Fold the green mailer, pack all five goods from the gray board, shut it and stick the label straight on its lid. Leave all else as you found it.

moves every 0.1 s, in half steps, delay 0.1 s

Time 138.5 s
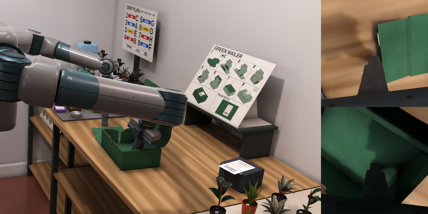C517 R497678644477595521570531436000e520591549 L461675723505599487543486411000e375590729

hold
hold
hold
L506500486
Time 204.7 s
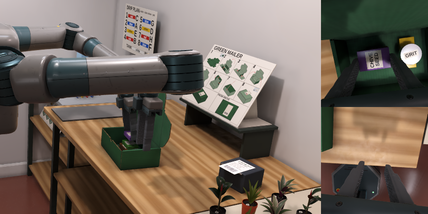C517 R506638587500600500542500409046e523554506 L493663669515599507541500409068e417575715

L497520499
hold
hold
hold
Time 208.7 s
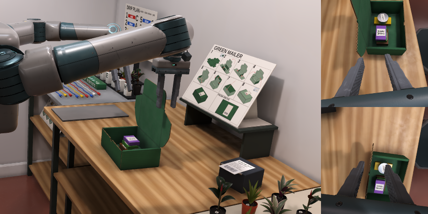C517 R524618637499600499409499459046e516541552 L480626710529581449415496447047e377576730

L569510505500518494500
L548510499
hold
hold
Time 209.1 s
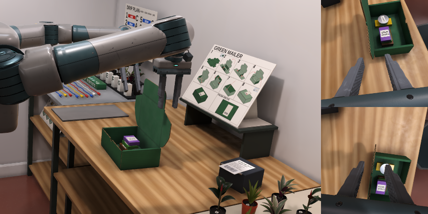C517 R525618637500600500409500459046e515541552 L490627712525579444409499459047e390577726

hold
hold
L499498496500500500500
hold
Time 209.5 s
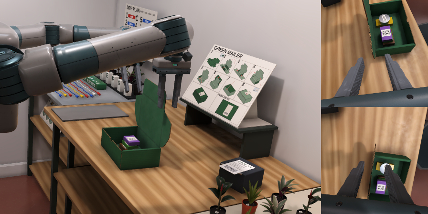C517 R524618637500600500409500459046e515541552 L490627713525579444409500459047e391578726

R501498496 L499498496
R502498493
hold
hold
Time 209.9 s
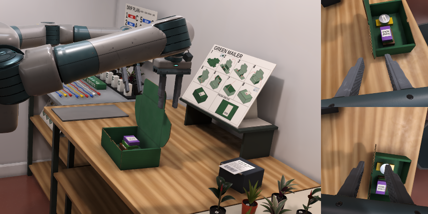C517 R525618637500600500409500459046e516541552 L490627713525579444409500459047e391578726

hold
hold
R502530499501498502490 L505518482501500502489
R503562501499494504500 L512538465499498503500
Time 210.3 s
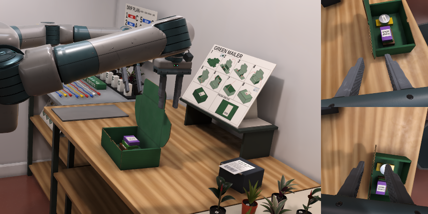C517 R525618636500600500409500459046e516541552 L490627712525579444409500459047e391578726

R502588499 L517554453
R502590499499496503464 L518556452499498503500e518524492
R499564498 L517556455
R497536497 L514550458
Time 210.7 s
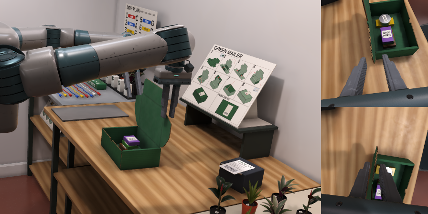C517 R525629637498600499410498457007e517548553 L493634707524579444409498458036e393581726

L509536470
L507524483
hold
L503502497500500500464
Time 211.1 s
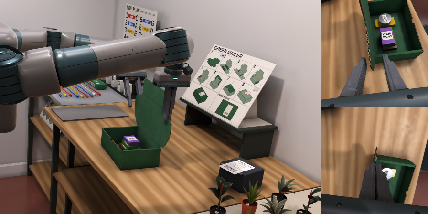C517 R525630637499600500410499457002e517549554 L494641702524579444409498458036e394584725

hold
hold
hold
L502498499
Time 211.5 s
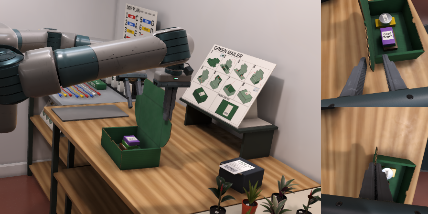C517 R525630637499600500410498457002e517549554 L494641702524579444409498458036e394584725

hold
hold
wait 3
L506500498
hold
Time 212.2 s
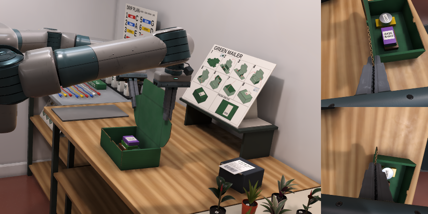C517 R525630637499600499410498457002e517549554 L494641702524579443409498458002e394584725

hold
hold
hold
R494530495500508500500 L496500493501484497500
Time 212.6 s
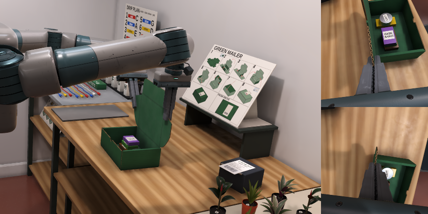C517 R525630637499600499410498457002e517549554 L495641702524579443409498458002e395584725

R492530494499518498500 L491500490503470497500
R489530493501524497500 L486500488503456497500
R489530493501528497500 L483500486501452497500
R489530493501534497500 L485500486502452499500e430486518
